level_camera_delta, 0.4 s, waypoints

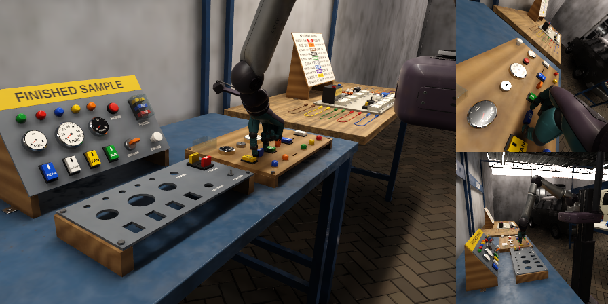R 101 314 928, -1 100 0, 58 0 82, 21, tips 15 21 124, 15 73 125, 6 43 74, -10 40 66, -21 39 60. Base. Camera 335, 1 33 94, 100 -4 0

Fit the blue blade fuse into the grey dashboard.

R500500500500500500493t500504500i500493500m500500500r500500499l500500500 B500500500
